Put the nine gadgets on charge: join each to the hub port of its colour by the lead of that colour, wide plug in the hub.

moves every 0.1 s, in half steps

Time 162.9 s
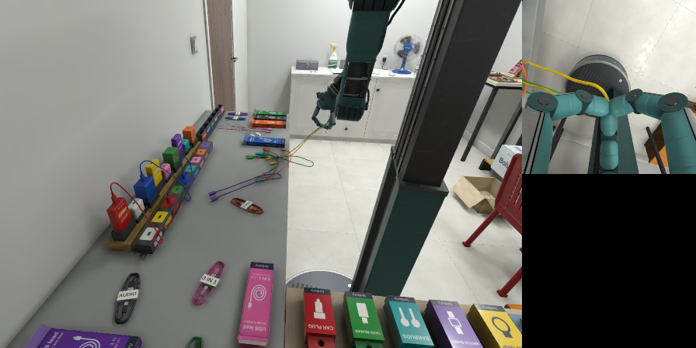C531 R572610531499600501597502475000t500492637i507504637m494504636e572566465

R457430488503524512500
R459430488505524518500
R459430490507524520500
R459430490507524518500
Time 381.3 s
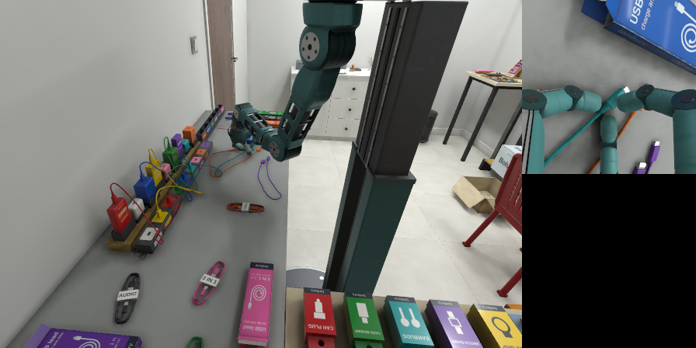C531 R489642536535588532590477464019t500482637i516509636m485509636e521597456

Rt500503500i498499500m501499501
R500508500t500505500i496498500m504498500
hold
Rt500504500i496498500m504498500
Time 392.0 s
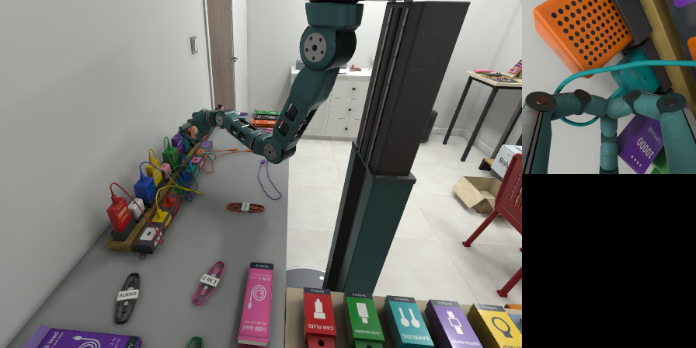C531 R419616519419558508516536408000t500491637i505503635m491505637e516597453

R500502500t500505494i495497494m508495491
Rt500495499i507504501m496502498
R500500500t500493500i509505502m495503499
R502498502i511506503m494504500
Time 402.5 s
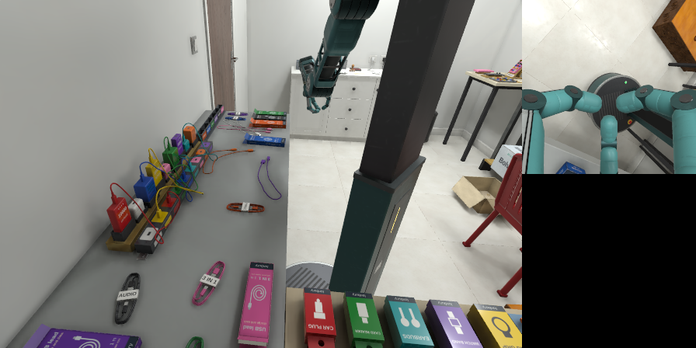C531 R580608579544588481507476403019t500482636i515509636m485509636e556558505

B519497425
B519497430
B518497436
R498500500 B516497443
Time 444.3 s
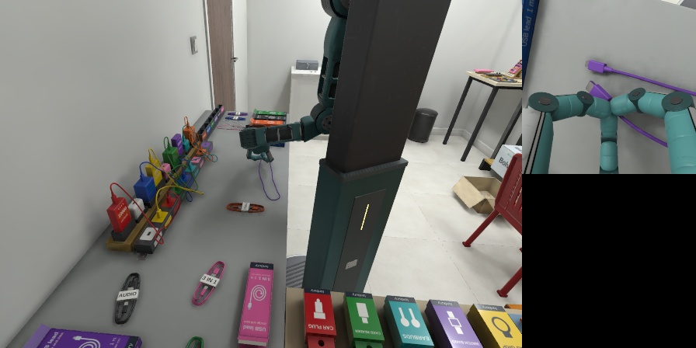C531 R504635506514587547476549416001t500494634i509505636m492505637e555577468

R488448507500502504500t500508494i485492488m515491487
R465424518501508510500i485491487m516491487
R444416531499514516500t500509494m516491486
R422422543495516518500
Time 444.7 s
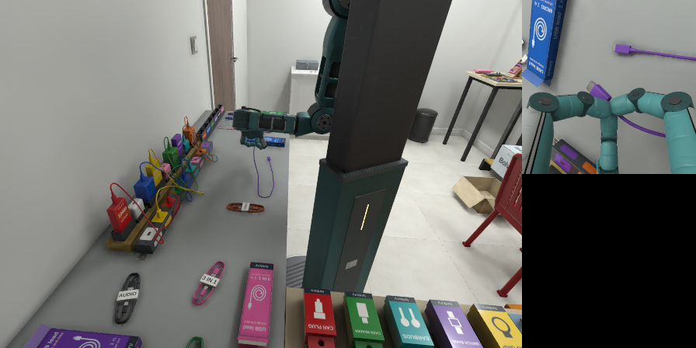C531 R496620510509589545466546418001t500494634i509505637m492505637e552577469

R413436547489518519500
R403458550481520517500
R399476554473522518500
R399492554465524520500
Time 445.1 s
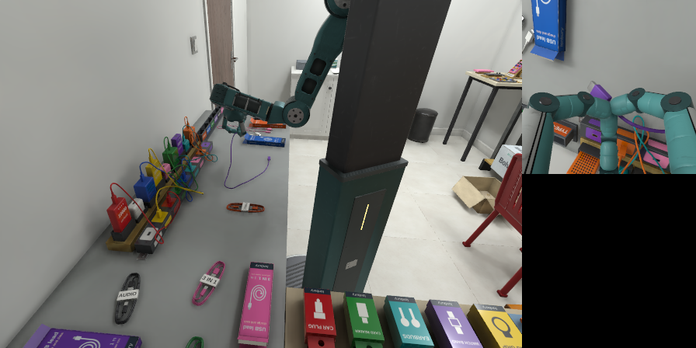C531 R475612520504595530449528418000t500495634i509505637m491505637e531573473

R403500552459528524500
R410506545456534531500
R420506539456542537500
R438506530458550542500
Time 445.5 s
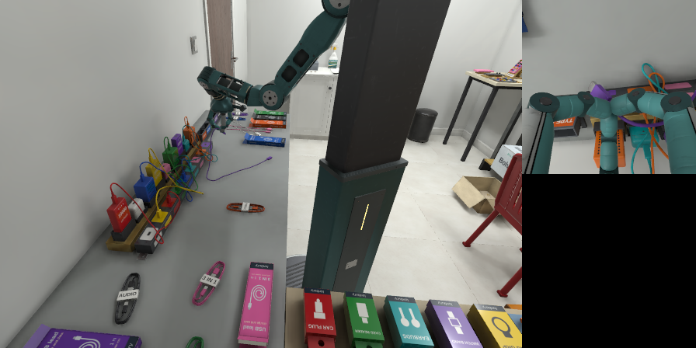C531 R457614528486599501427490432000t500495635i509505637m491505637e513563487

R451506521464554544500
R461506516471556546500
R465508512475556548500
R469512510479554551500
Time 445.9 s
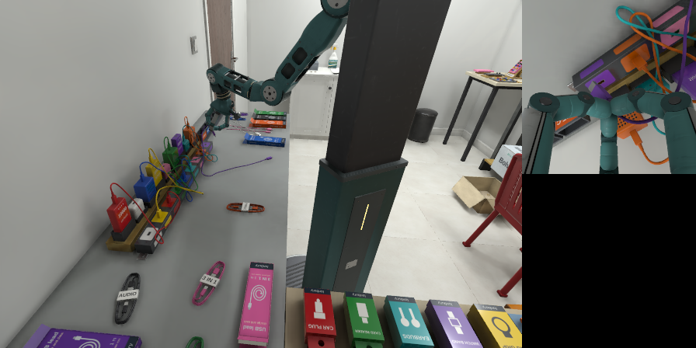C531 R448615531453588494417453470000t500495635i509505637m491505637e514562494

R471516510483552555500
R475520509489552559500
R476524507491548557500
R482530503494534542500
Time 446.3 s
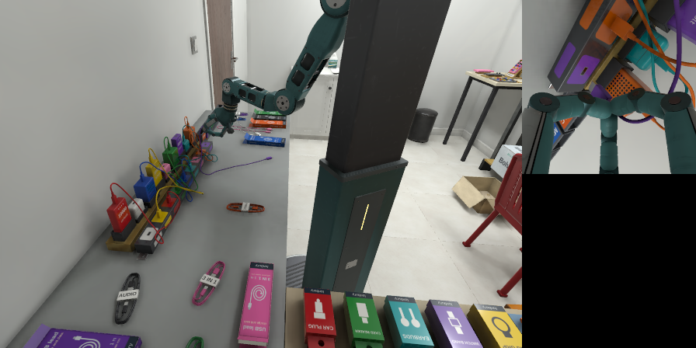C531 R441619534423563509437423501000t500495635i509505637m491505637e526569490

R486534503498520526500
R492526500
R496512500500502504500
hold
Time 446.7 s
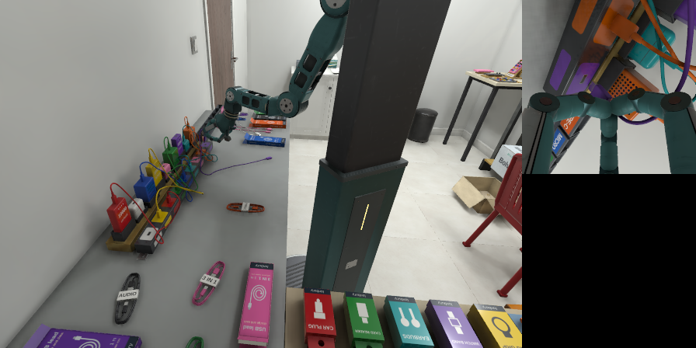C531 R440623534419557514443418505000t500495635i509505637m491505637e529570488

hold
hold
hold
R502504500494504492500
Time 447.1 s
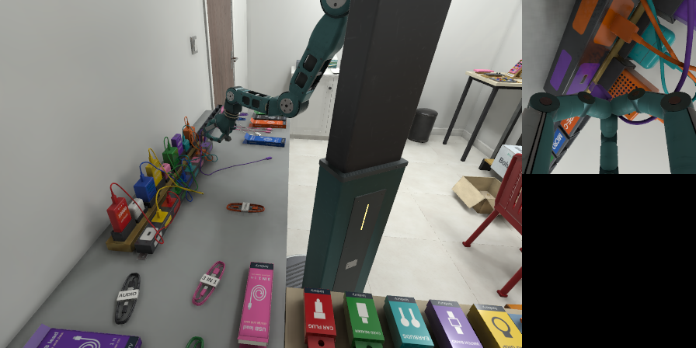C531 R440623534419557513443418505000t500495635i509505637m491505637e530571488

R504508502487506487500
R502508502487504489500
R500508502494502494500
R498506502
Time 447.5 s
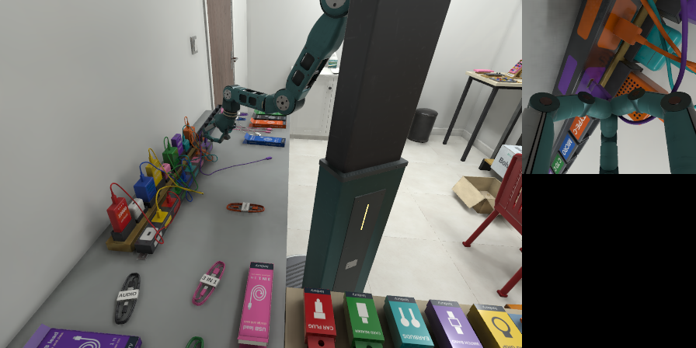C531 R440625534423563512438423513000t500495635i509505637m491505637e527569490

R498506502
R498506502
R498504502
R498506502
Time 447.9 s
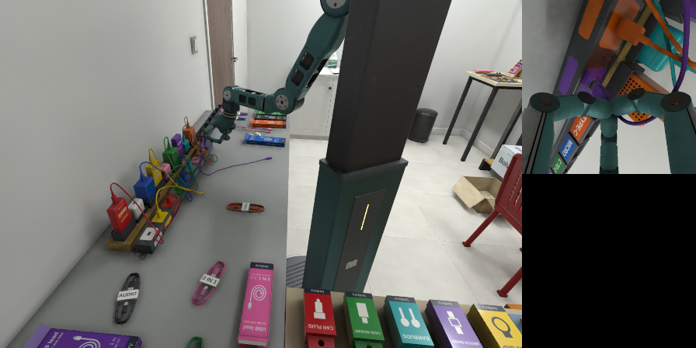C531 R440625535423563512438422512000t500495635i509505637m492505637e526568491

R498508502
R500512500
R500514500
hold
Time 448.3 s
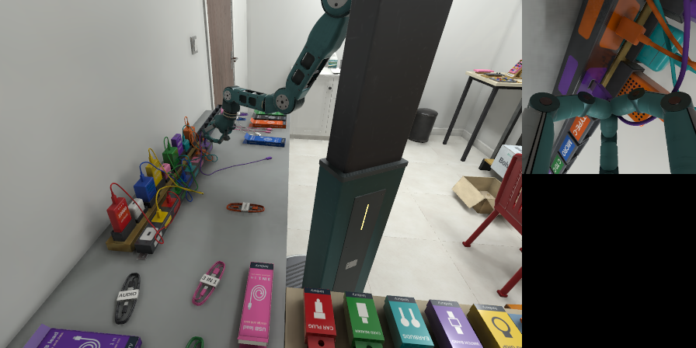C531 R440625535423563512439422512000t500495634i509505636m491505637e526568491

hold
R500506500500500498500
R500500500
R498498500500500500500
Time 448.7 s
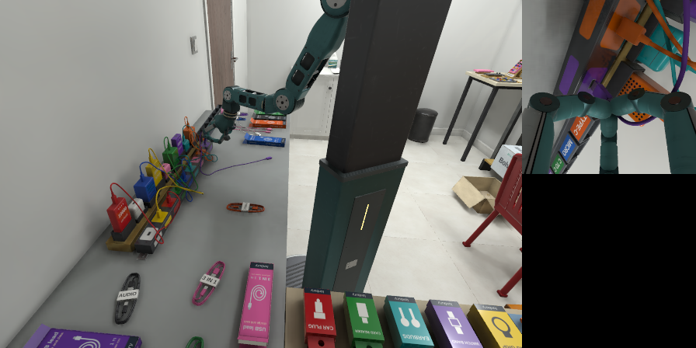C531 R440625535423563512438422512000t500495635i509505637m492505637e526569491

R498496500500500500500
R500496498502498494500
R502496498501498488500
hold
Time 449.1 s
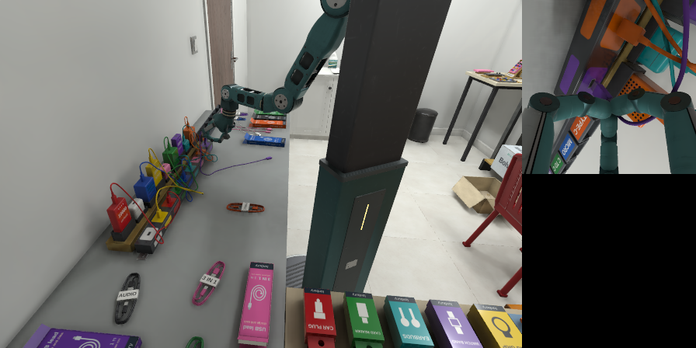C531 R440625535426567512434426511000t500495635i509505637m492505637e525568491

hold
R500502500
R500502500
R500504500
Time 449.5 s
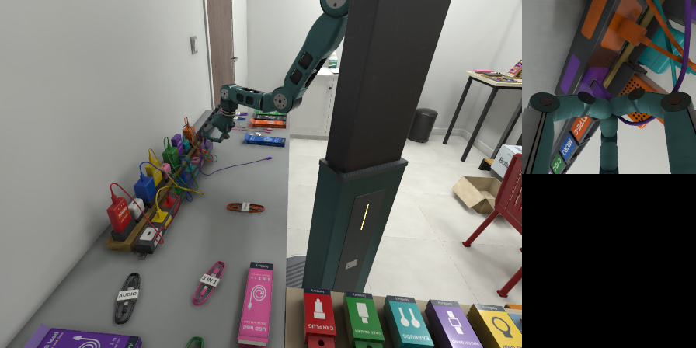C531 R440625535427567512434426511000t500495635i509505637m492505637e524568491

R500504500
R500506500
R500508500
R500510500
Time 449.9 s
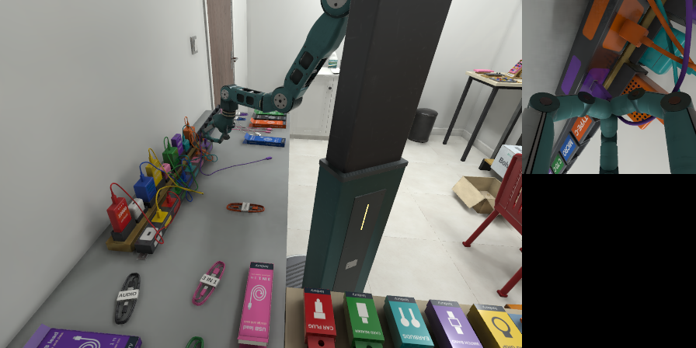C531 R440626535426567512434425511000t500495634i509505637m491505637e524567492

R500512500
hold
hold
R500514500t500511491i482489483m520489482
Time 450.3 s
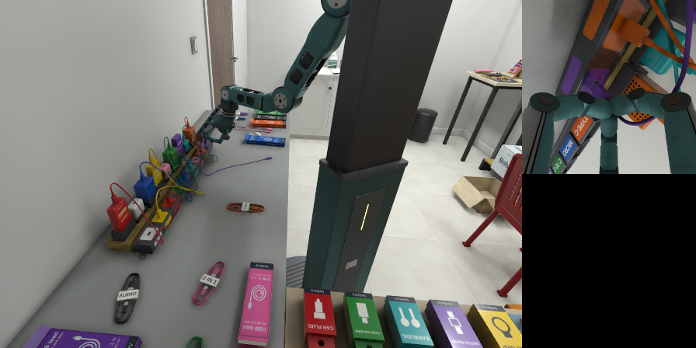C531 R440626535426566512434425511000t500495634i509505636m491505637e524567492

R500518500t500517485i474485472m527485471
R502522498t500519482i472484467m529483466
R502526498t500520482
R502526498
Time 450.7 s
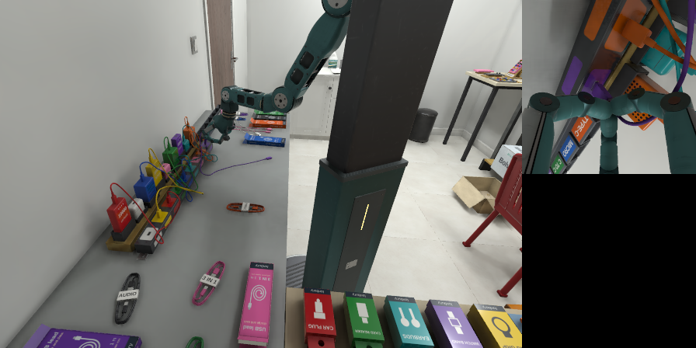C531 R440626535426566512435425510000t500495634i509505636m491505637e524567492

R502528498
R502528498
hold
hold
R502532498
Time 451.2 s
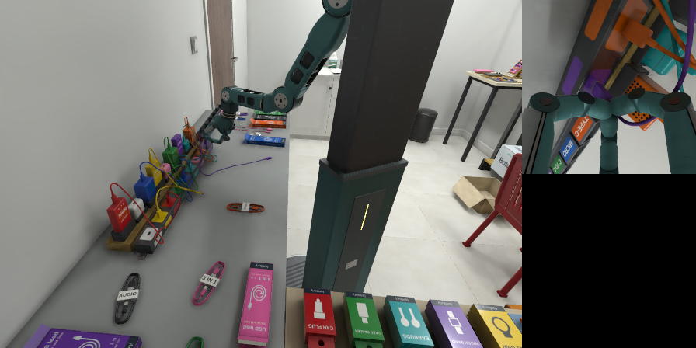C531 R440626535425565512435424510000t500495634i509505636m491505636e524567492

R502534498
R502538496
R504538496
R506540496
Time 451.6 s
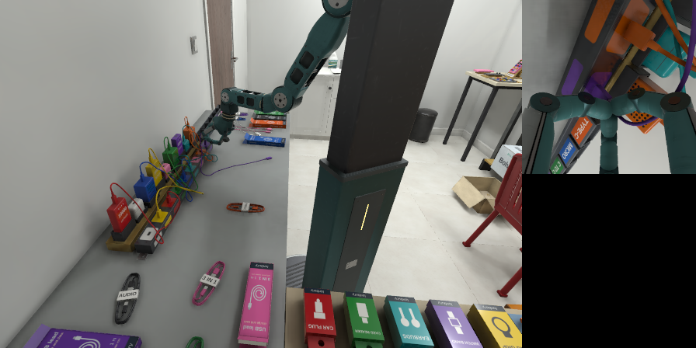C531 R439627535425565512436424510000t500495634i509505636m491505636e523567492

R506542498498500494500
R506546498
R508550498
R508550498
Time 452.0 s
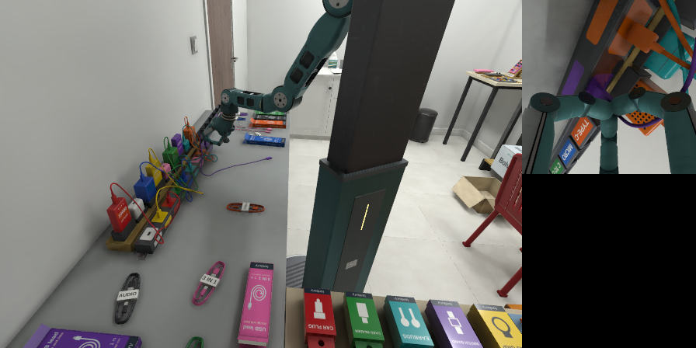C531 R439628535425565512436424510001t500495633i509505636m491505636e523567492

R494506504500500498500
hold
Ri471483465m530483465
R496508504
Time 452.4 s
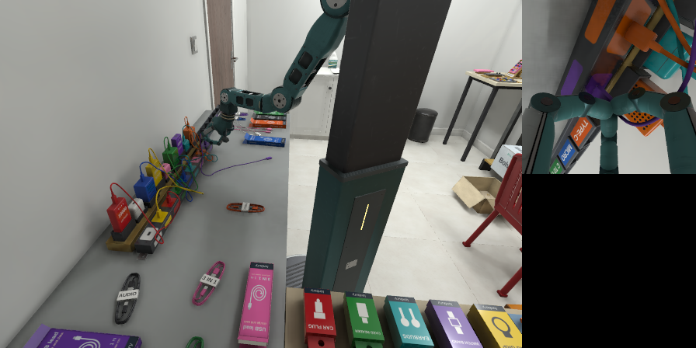C531 R439628535425565512435424510000t500495634i509505637m491505637e523567492

hold
hold
hold
hold
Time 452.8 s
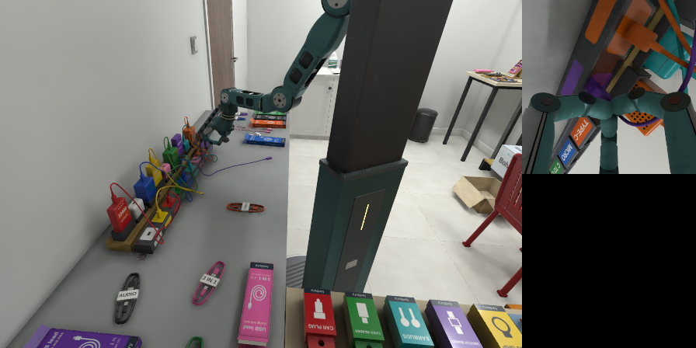C531 R439628535425565512435424510000t500495634i509505637m491505637e523567492

Rt500513488i477487475m524486475
Rt500500497i491495491m509495491
Rt500490502i503502499m497502499
Rt500488503i505503500m495503500
Ri506503501m493504501
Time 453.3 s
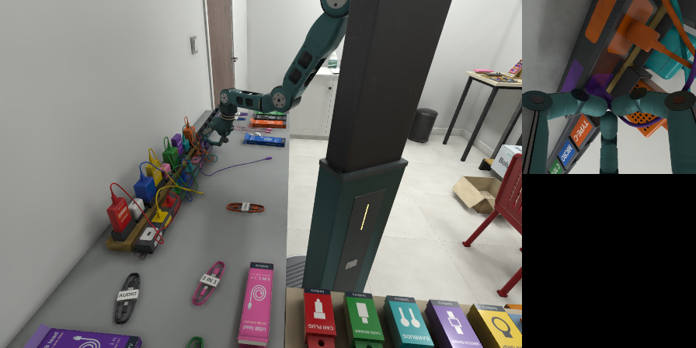C531 R438629535425565512435424510010t500486636i511506635m489506636e523567492

Ri505503501
Rt500499500i505503502m498501500
hold
Ri501500501
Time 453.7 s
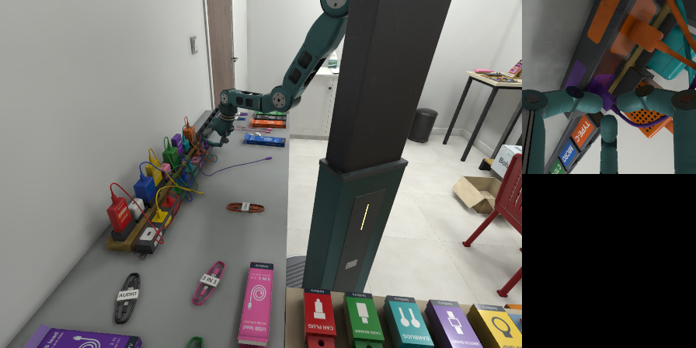C531 R438629536425565512435424510018t500484636i516509637m485508636e523567492

Ri498499500
R502498500
R504496500t500501500
R510492499
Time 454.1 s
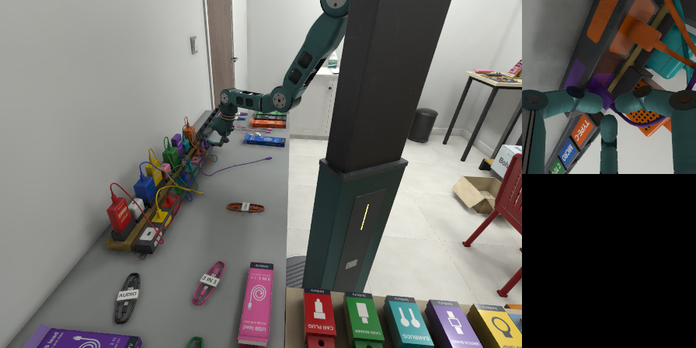C531 R439629535425565512435424510016t500484636i514508636m485508636e523567492

R516488497t500499500i501501500m499500500
R524482495
R532474494t500498500
R538468496
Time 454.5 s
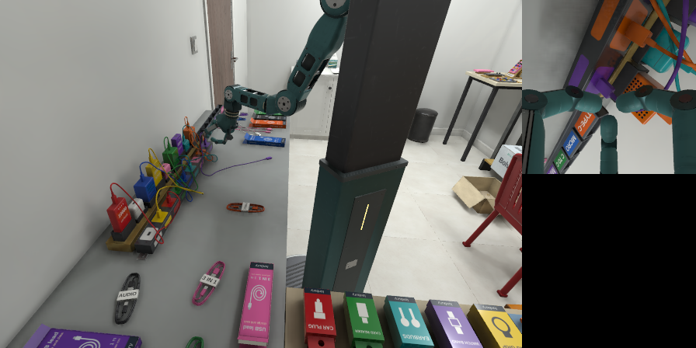C531 R444624534425565512435424510018t500483636i515509636m485509636e528569490

R540466494t500499500
R526478495
R510492497
hold
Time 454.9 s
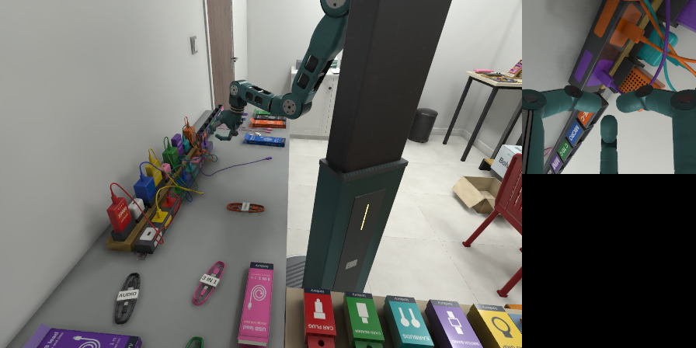C531 R449620534425565512435424510019t500482636i515509636m485509636e532572487

hold
hold
R528490498
R556482493500498500500
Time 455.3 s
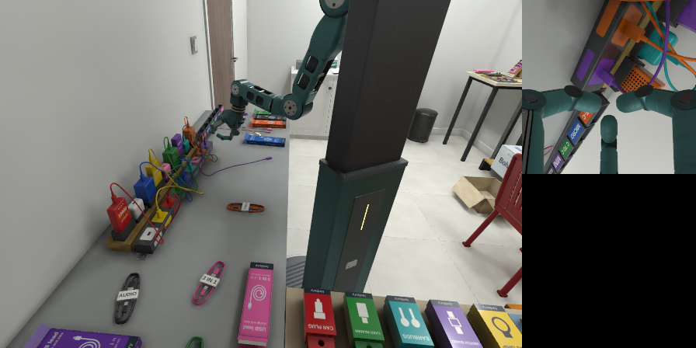C531 R452619534425565512435424510019t500482636i515509636m485509636e533572487

R583478475506488496500
R594478459514472491500
R587488441519454485500
R568500430523440479500
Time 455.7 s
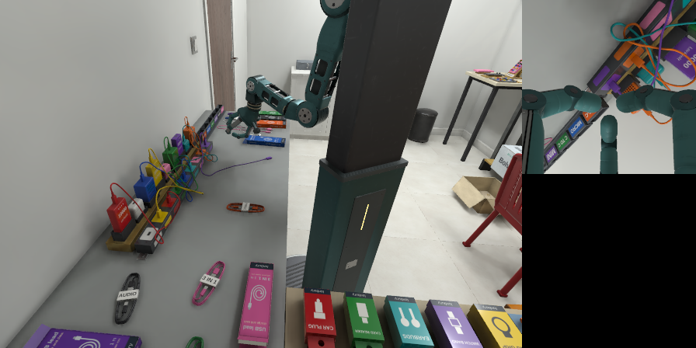C531 R470616524429570502430430486019t500482636i515509636m485509636e545576478

R546508425525430475500
R534512426525428475500
R526516430523426477500
R522518433519426477500
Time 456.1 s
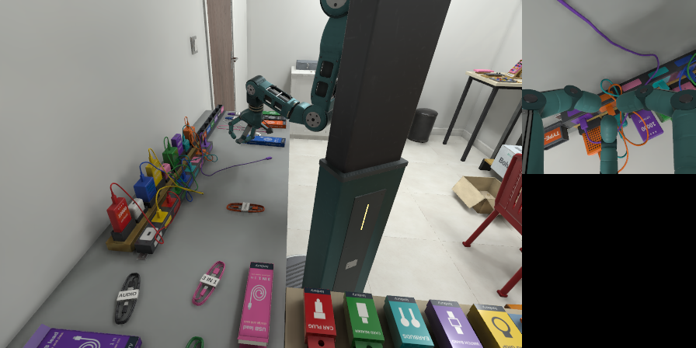C531 R477619508447583482439448441019t500482636i515509636m485509636e550577473

R518516435519426477500
R516516437519426477500
R515516439517426479500
R515516441517426479500
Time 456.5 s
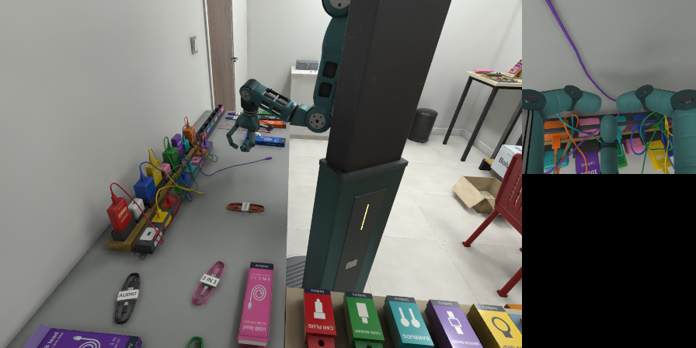C531 R481622495473592472472465411019t500482636i515509636m485509636e551577471

R515514441517424479500
R513514443517424479500
R513514445515424479500
R511514447515426479500
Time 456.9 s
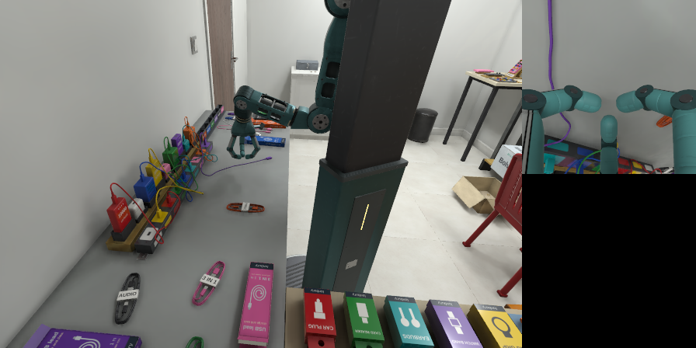C531 R485626484502597477519477404019t500482636i515509636m485509636e551577469

R511512449517426481500
R511512451517424481500
R513512451517424481500
R511512451517426481500
